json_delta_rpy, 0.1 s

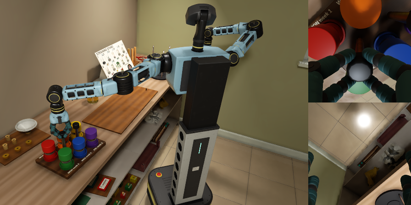R 393 -263 285, 0 0 -100, 0 100 0, 112, tips 19 -66 131, 19 66 131, -19 66 131, -19 -66 131. L -103 756 169, 0 0 -100, 10 -99 0, 7, tips 20 11 130, 19 -13 130, -19 -11 130, -19 11 130. Base. Camera -1105 650 927, 81 -29 -51, -30 -95 6

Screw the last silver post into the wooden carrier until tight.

{"left": {"position": {"x": 0.1, "y": -0.2, "z": -0.4}, "rotation": {"roll": -0.1, "pitch": -0.1, "yaw": 10.9}, "grip": 0.12, "thumb": {"thumb_x": -0.3, "thumb_y": 2.4, "thumb_z": 0.1}, "index": {"index_x": 0.0, "index_y": -2.6, "index_z": 0.2}, "middle": {"middle_x": 0.0, "middle_y": -2.2, "middle_z": 0.2}, "ring": {"ring_x": 0.0, "ring_y": 2.6, "ring_z": 0.1}}}
